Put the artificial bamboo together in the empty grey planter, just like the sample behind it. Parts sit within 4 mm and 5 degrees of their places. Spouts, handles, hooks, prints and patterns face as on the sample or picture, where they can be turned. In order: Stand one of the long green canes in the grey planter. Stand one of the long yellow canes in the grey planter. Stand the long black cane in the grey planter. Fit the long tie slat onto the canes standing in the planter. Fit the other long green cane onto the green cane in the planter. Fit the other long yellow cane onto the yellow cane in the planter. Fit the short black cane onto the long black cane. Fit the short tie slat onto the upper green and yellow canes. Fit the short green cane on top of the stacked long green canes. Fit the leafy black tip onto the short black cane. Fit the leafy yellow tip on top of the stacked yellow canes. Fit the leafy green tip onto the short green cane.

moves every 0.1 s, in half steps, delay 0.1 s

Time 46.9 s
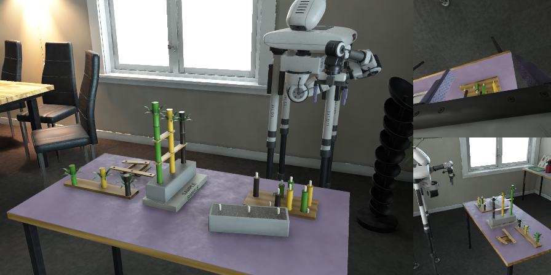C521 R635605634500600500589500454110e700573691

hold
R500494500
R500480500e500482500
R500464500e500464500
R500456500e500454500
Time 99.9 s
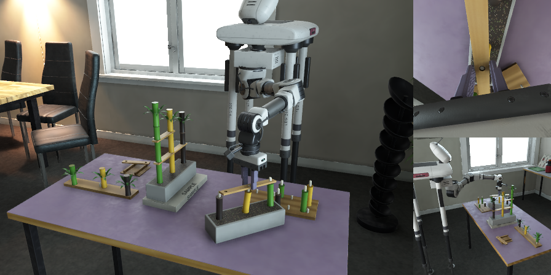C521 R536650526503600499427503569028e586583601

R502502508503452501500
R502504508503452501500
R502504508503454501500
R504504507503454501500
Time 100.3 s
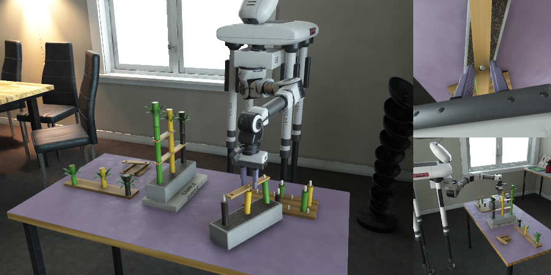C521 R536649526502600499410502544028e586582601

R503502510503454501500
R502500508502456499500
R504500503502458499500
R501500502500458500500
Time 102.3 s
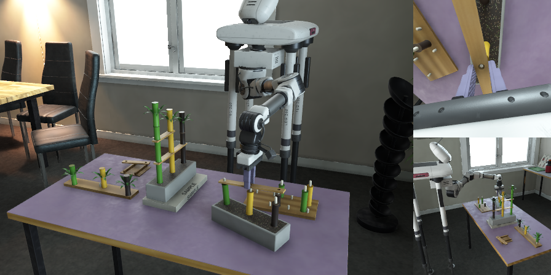C521 R536649527500600500450501413024e585578602

R500498500499458498500
R500498500499460498500
R498498501498462501500
R498500501498474501500
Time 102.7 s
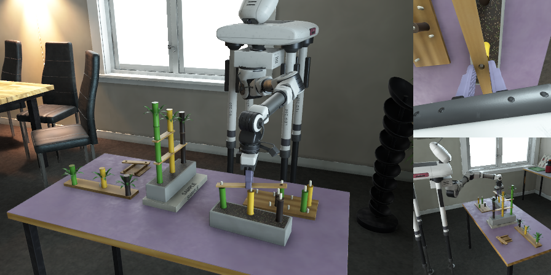C521 R536649527501600500477500403024e584576602

R500500500500490500500
hold
hold
R501502497500506500500
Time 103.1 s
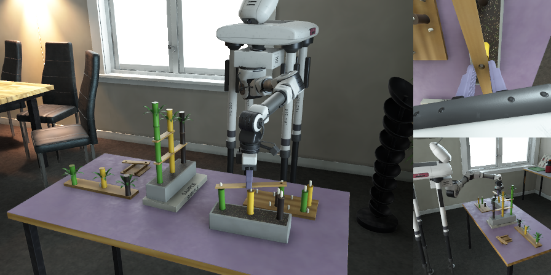C521 R536649527501600500485500401024e584576602

R502502495500512500500
R502502495500518500500
R502502495500520500500
R504502494500518500500
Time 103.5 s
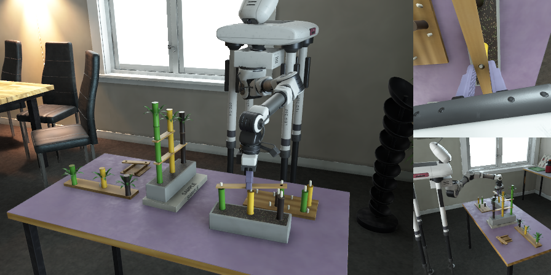C521 R536650526501600500476500403024e584577602

R504502494500516500500
R502502495500510500500
R499500498
R500500500
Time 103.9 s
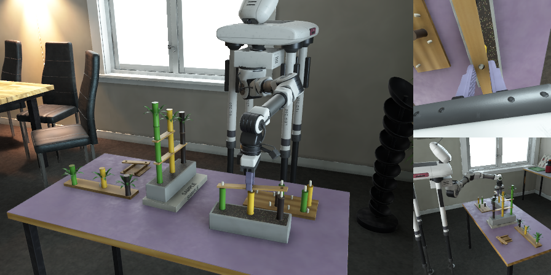C521 R537650525500600500467500406024e584578601

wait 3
R500502500500498500500
R499504498501496502500
R499506498503498505500
R500508500502500508500
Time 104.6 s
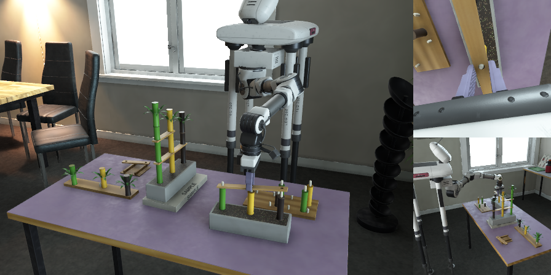C521 R537650525500600500468500405024e584578601

R500510500502500508500
R500510500502500508500
R500508500503500505500
R500506500502500504500
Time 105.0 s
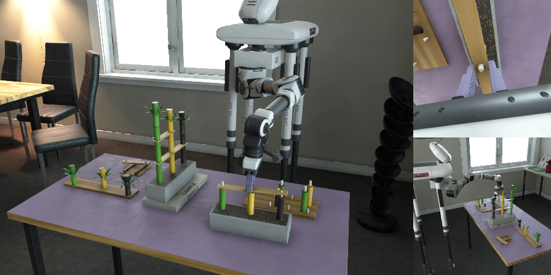C521 R537652525494600502468500405024e585580601

R498506501502500504500
hold
R500502500
hold
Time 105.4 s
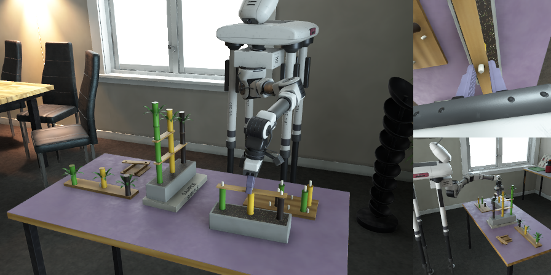C521 R536653525491600503468500405024e586582601

hold
R500500500499504498500
R499500498499508498500
R498500496499518498500
R497502495500526500500
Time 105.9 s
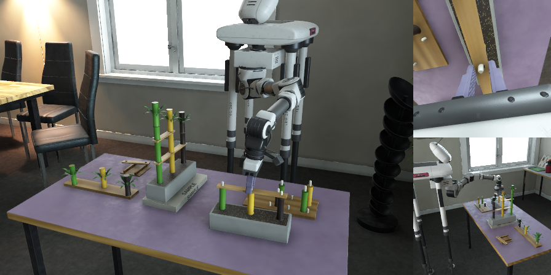C521 R536653525491600503465500406024e586582601

R495502491500532500500
R495502489500536500500
R495500489499536498500
R496500488499534498500
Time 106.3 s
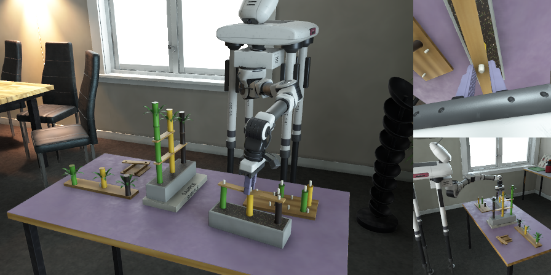C521 R535653523492600506444500417024e582584600

R496500488499534498500
R496502488500534500500
R495502491500534500500
R496500493499534498500
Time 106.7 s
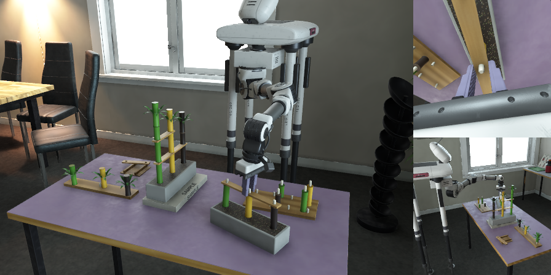C521 R535653521494600507426500433024e578586598

R497500495499534498500
R501500497499530498500
R502502499498522501500
R500500500498514501500
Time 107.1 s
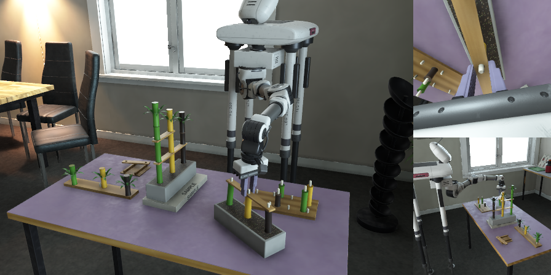C521 R534653520496600509413501452024e574587597

hold
hold
hold
R499500498500506500500
R500500500500512500500
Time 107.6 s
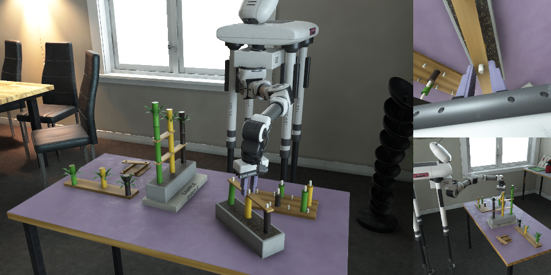C521 R534653520496600508411500455024e574587597

R500502500500520500500
R503500501500526500500
R502500499500532500500
R502500499499536498500
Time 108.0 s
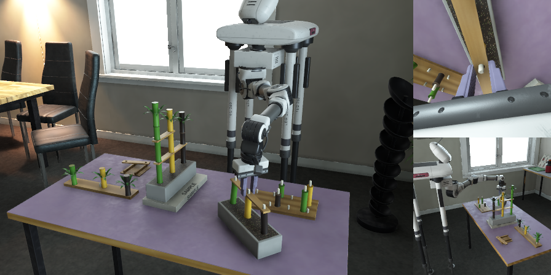C521 R534653520497600509406500467024e573588597

R502500499500536500500
R503500501500536500500
R503502501498536501500
R500500500500536500500
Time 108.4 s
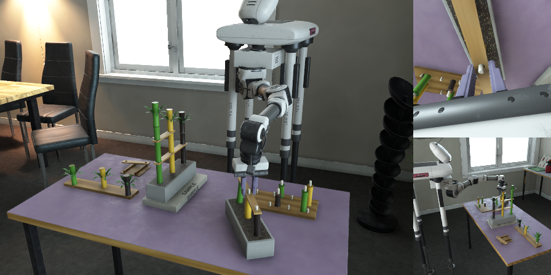C521 R535653520499600510400500492024e572588597

R502500499500536500500
R500502500500536500500
R502502499500536500500
R502500499500536500500
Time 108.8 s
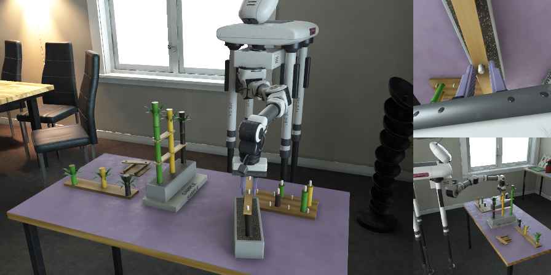C521 R535653520502600509402500518024e572588596

R502500499498536501500
R502500499498534501500
R502500499500534500500
R499500498500536500500
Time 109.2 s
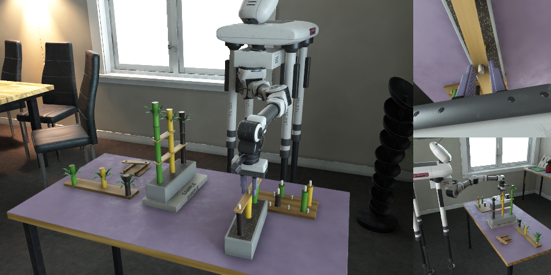C521 R536653520504600508409500542024e572588596

R499500498500536500500
R500500500500536500500
R502500499500536500500
R502500499500536500500
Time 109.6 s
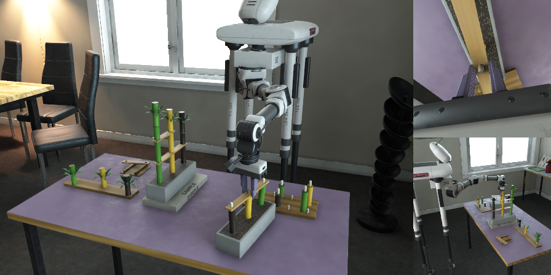C521 R536653519506600507423500564024e572588596

R501500497500536500500
R502500499500536500500
R502500499500536500500
R503500501500536500500
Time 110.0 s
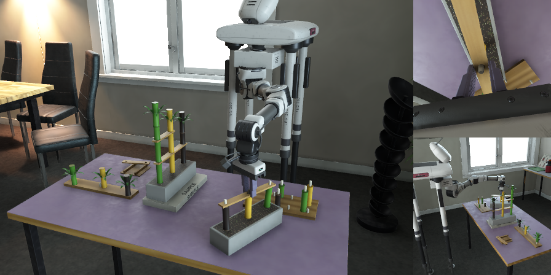C521 R536653519507600506442500582024e572588597

R502500504500534500500
R502500508500534500500
R504500512500536500500
R505500513500536500500
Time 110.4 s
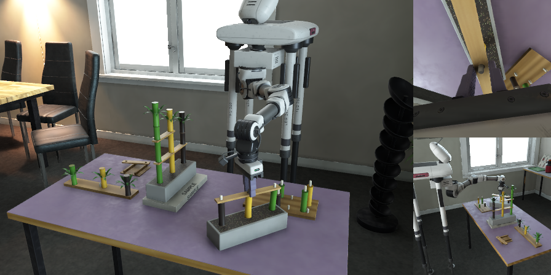C521 R536653520509600503465500594024e575587597

R505500513500536500500
R505500513500536500500
R505500513500536500500
R503500514500534500500
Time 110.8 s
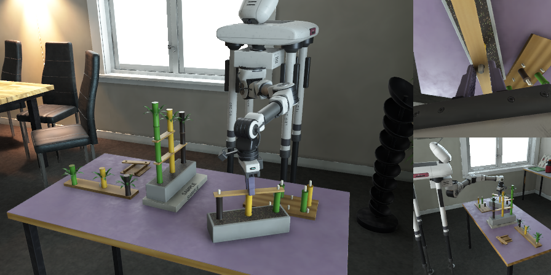C521 R537653523509600501491500600024e580586599

R502500513500534500500
R503500510500530500500
R501500506500522500500
R501500502500514500500
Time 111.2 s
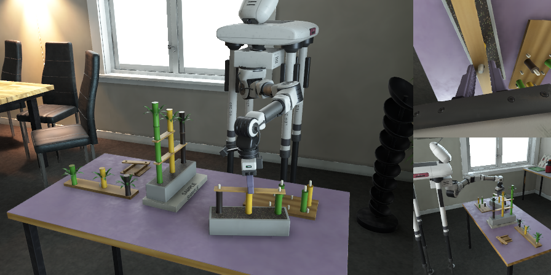C521 R538653525509600498515500599024e584585600

R500500500500508500500
hold
hold
R500500500500496500500
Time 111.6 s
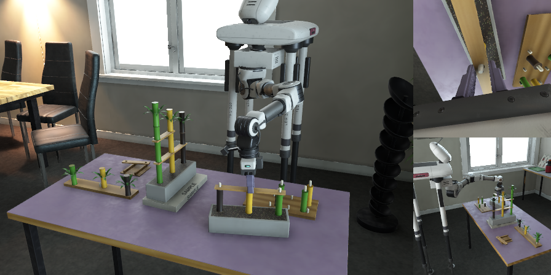C521 R538653526509600498521500598024e585585600

R499500503500492500500
R499502503500488500500
R501502502500488500500
hold
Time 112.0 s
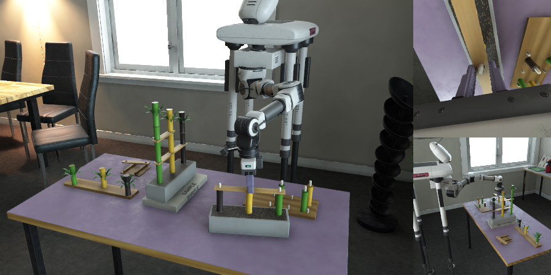C521 R538653526509600498515501599024e585585600

R500500500500496500500
hold
hold
R502502499
R501502497500498500516
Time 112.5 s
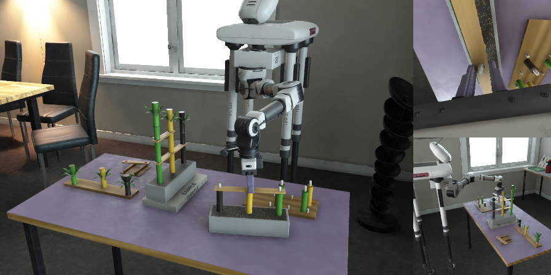C521 R538653526509600498513501599024e585585600

hold
hold
R502502499
hold
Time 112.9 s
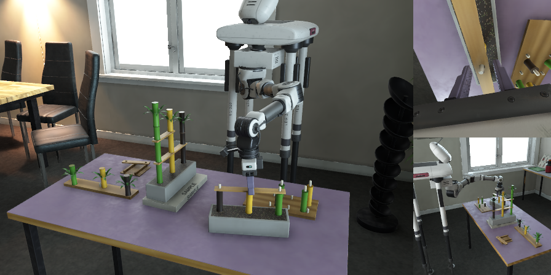C521 R538653526509600498512500599040e585585600

hold
hold
R500488500
R501476502
R513462507501496506500
